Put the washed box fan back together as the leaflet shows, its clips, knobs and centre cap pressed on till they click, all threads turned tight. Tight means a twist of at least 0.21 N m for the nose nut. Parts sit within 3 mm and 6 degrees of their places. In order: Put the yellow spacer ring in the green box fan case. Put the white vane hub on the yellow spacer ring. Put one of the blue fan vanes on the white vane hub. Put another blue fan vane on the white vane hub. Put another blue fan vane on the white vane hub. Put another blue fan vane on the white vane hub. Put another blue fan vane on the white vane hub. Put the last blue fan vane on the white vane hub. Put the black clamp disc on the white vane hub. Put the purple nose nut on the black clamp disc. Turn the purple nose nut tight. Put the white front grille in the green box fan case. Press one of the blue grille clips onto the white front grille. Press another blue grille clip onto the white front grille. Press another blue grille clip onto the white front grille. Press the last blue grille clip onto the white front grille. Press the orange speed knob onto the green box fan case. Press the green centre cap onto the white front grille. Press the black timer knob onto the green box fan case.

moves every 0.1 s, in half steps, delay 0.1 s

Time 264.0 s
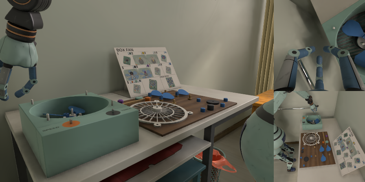C513 R418528371460591513583542464026t500479646i518510647m482511647e513419354

R583502573485542491500
R590502580486548489500
R591504583486550489500
R592504581488550490500
R592504581490550488500
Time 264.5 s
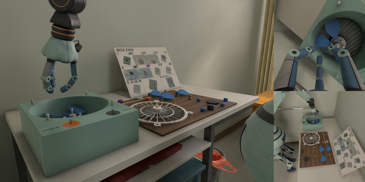C513 R443529393473595514562528426026t500479646i518510647m482511647e523412363

R592504581492550488500
R592504581493550491500
R591504583495552491500
R591506583496552489500
R591510583498552489500
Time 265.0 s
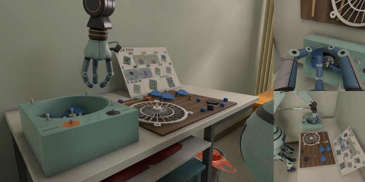C513 R468530415489598517522519404026t500479646i518510647m482511647e531410373

R591512583500552490500
R590516580502550490500
R590520580504550490500
R590522580506550491500
R589522582505550493500
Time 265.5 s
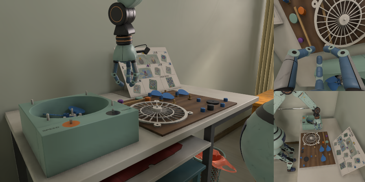C513 R494535438505598519476519405026t500479646i518510647m482511647e536412384

R589524582507550493500
R590524580510550491500
R588522578512550492500
R586522580514548492500
R577526572514542492500
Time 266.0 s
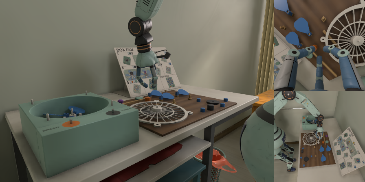C513 R519541460521596520437529428026t500479646i518510647m482511647e542420397

R565530558511534494500
R537536535509520497500
R512540512504508499500
R502526502
R500510500
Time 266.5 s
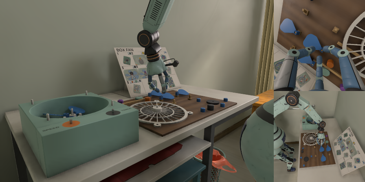C513 R528550468527594521426534442026t500479646i518510647m482511647e543427404

hold
hold
R497514504500498500500
R495530507500496500500
R497532506
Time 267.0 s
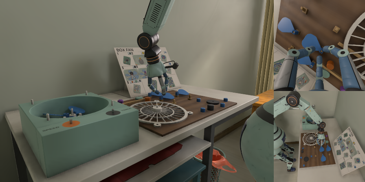C513 R528553469527594521427534441026t500479646i518510647m482511647e542430405

R500524502
R500512500
R500504500
hold
Rt500505500i495497500m504497500
hold
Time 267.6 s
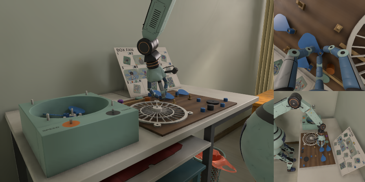C513 R528556470526594521427534440024t500480646i517510647m482510647e541432406

Rt500505500i495497500m504497500
Rt500505500i495497500m505497500
Rt500505500i495497500m505498500
Rt500505500i499500499m501500499
Rt500505500m500500499
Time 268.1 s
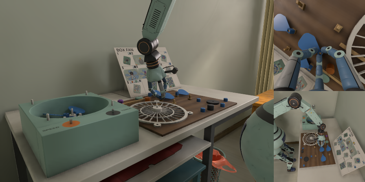C513 R528556469526594522427534440012t500488647i513507647m486508647e541432406

Rt500505500
Rt500506500
Rt500506500
Rt500505497i494496497m507496497
Rt500509493i488493493m513493493
Rt500513491i484491490m517490490
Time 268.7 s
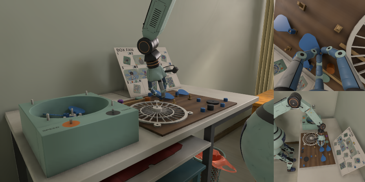C513 R528556470527594522427534441008t500492647i512506646m486507647e541432406

Ri485492491m516492491
R498498500t500511494i485493492
R498488500m516493491
R498478500
R498474500
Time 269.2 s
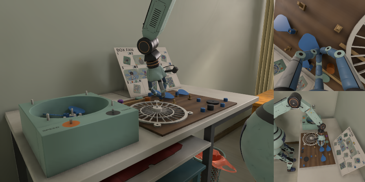C513 R528554470527594522427534440006t500493646i511505645m487506646e542430405

R498472500
R500470500
R500478500t500506497i489497495m511495494
R500490500
Rm512495494
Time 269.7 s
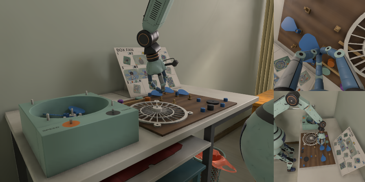C513 R528548470526594522427534440006t500493646i511505646m487506646e543427403

Ri489496494
hold
R500490500
R500470498
R490460488501512504500
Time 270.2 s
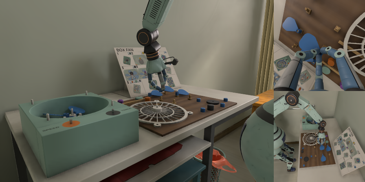C513 R528545469526594521427534440006t500493646i511505646m487506646e543425402

R473464469504530511500
R456472452505546517500
R443474442505558521500
R440476435502564523500i488495493m513495493
R439480433502566525500t500508496i486494492m515494492
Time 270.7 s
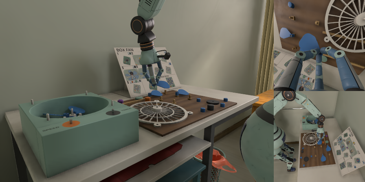C513 R515537456519597515405522480006t500493646i511505646m487506646e542417394

R437480432500566522500t500509495i485494491m517493490
R438478435497566520500i484493491
R439480433495568519500
R439480433495568519500
R438480435493568517500
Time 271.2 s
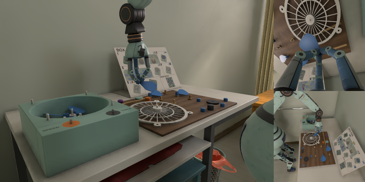C513 R498531437506600506409503542006t500493646i510505645m487506646e539411386

R438480435491568515500
R436484434489568514500
R437488432487568514500
R438490435486568512500
R438494435484568509500
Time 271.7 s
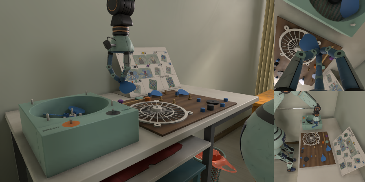C513 R481527419494600495452501588006t500493646i510505645m487506646e536409379

R438496435482568509500
R438498435482566509500
R437498432481566507500
R438498435477566504500t500508496i483494490m517493490
R438498435475566504500
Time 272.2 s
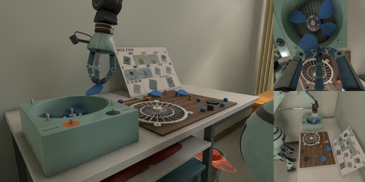C513 R463526400482597485513517598006t500493646i510505645m487506646e532409374

R436498434475566502500
R438500435473564502500
R439502433472564499500
R450514447476552500500
R467536466484534499500
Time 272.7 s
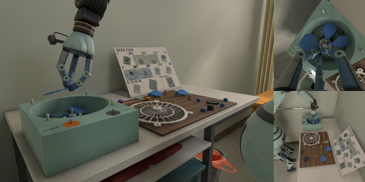C513 R447527382471593476563538567006t500493646i510505645m487506646e526412369

R483552483492516501500
R493556493498506502500t500506497i485496492m515495492
R500556500t500505498i488497494m513496494
R502552500m513496493
R500536500
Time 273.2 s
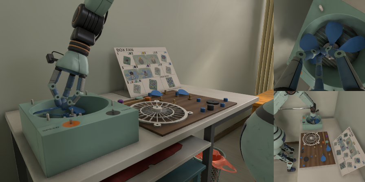C513 R445541380469592475569540561006t500493646i511505645m487506646e519420371

R500516500
hold
hold
hold
R499502506495504505500
R498506510490508510500
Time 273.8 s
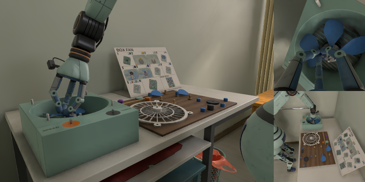C513 R444543380468591475568541561006t500493646i511505645m487506646e518422373

R499510508
R500510502498502502500
R498506500500502500500
hold
hold
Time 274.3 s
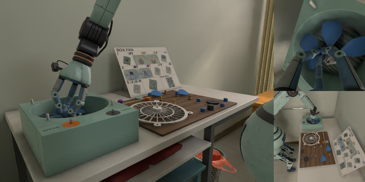C513 R444545381464589473569546556006t500493646i511505645m487506646e518423374

Ri487496493m514496493
R500502500500498500500t500507496i484495491m517494491
R502504498500494500500t500514492i477490484m524490484
R502504498500490500500t500513492i479491486m522490486
R500502498500492500500t500504498i493497496m508497496
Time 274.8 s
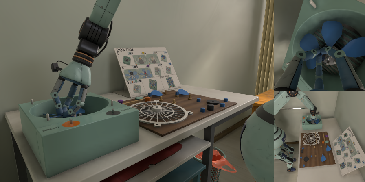C513 R444546381464589472567545558005t500494646i510505645m487506645e518424375

R500502500t500498501i501501501m499501501
Rt500496500i503502500m497502500
Rt500494500i504503500m496503500
Rt500489500i506504500m494504500
Rt500492501m494505501
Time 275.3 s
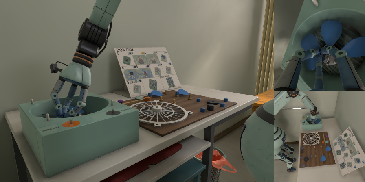C513 R444546381465589471566546560014t500488646i514507645m484508646e518424375

Ri504503501m494505501
R500500500t500499500i504503502m494506502
R502492500i504503502m494506502
R502484500i504504502m494506502
R502480502i504504502m494506502
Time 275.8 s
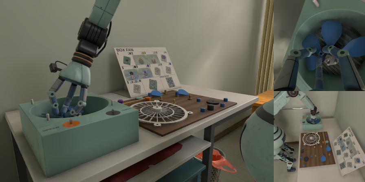C513 R444545381465589471566546560025t500482647i517510646m480511646e518423374

R502482500i499500501m501500501
R503490492i497498500m506495500
R507496485m507495499
R511500484
R511502486
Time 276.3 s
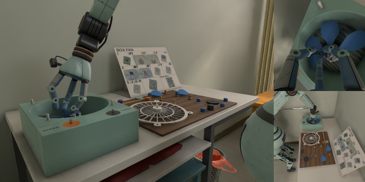C513 R446542379465589471566545560023t500481647i517510647m482511647e520420373

R506506491m501499500
R501512496
R498516500
R498516500
R500510500
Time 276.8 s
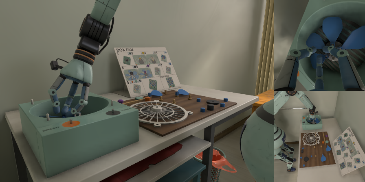C513 R446544377465589471566545560022t500481647i516510647m484509647e519422373

hold
hold
R500476500
R502448502
R508424512504492501500
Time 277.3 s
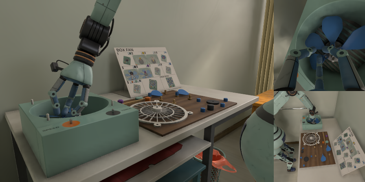C513 R446542377465589471566545560021t500481647i516509647m484509647e521418372

R516418525510482502500t500497500i502501500m498501500
R530446548520464503500
R543484568528446503500i502501500
R547500579528438501500
R549502579529438499500
